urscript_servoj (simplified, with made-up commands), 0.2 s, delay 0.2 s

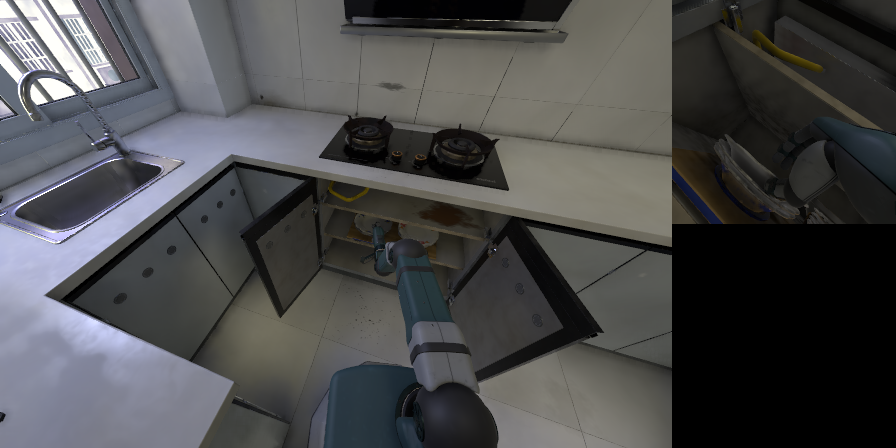R joints -4 88 69 -70 0, 802 62 435, 82 5 -57, 57 3 82, 22, tips 16 24 124, 24 61 126, 7 62 125. Torso joints 319. Base. Head 6 46. Camera 20 181 1273, 69 7 -72, 10 -100 0
servoj([-0.0625, 1.5442, 1.2064, -1.2201, 0.0054])
rq_move(196)
set_thumb([0.016, 0.024, 0.124])
set_index([0.024, 0.061, 0.126])
set_middle([0.007, 0.062, 0.125])
set_torso([0.319])
set_base([0.000, 0.000, 0.0000])
set_head([0.0987, 0.8002])

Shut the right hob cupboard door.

servoj([-0.0632, 1.4517, 1.4284, -1.3485, 0.0048])
rq_move(199)
set_thumb([0.015, 0.029, 0.125])
set_index([0.024, 0.063, 0.126])
set_middle([0.007, 0.063, 0.126])
set_head([0.0967, 0.8003])
